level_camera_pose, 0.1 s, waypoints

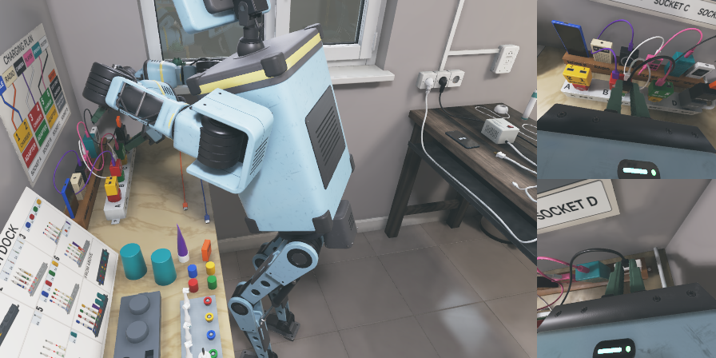R -653 623 1268, -67 73 -15, -24 -1 97, 11. L -451 613 1048, -83 52 -20, -20 5 98, 15. Base. Camera 1580, 1 58 82, 100 -2 0
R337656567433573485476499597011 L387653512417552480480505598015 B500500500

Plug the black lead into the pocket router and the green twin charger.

R334657566432571483478502598000 L386653514416551481479501598000
